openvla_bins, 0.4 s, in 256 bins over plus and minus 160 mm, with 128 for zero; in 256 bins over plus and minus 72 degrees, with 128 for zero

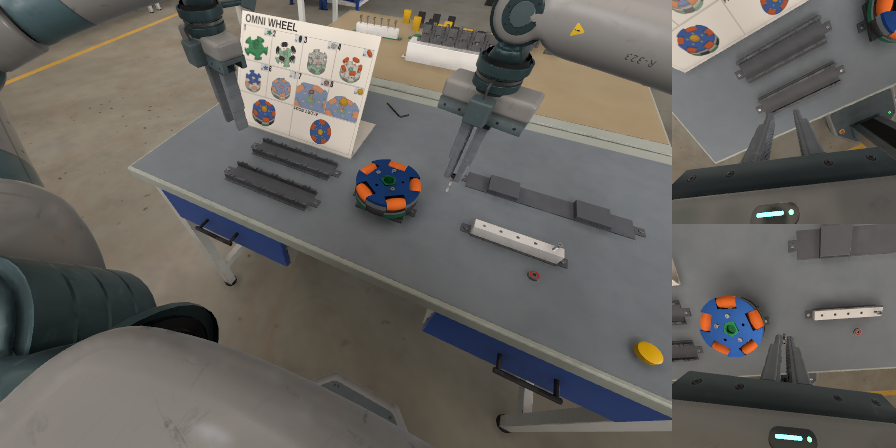R 228 -99 528, 0 61 80, 78 50 -38, 8. L -218 -228 601, 0 60 80, 71 56 -42, 35. Base. Camera 525, 0 -60 -80

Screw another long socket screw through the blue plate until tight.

58 110 149 128 78 62 0 128 128 128 128 128 128 69 128 128 128
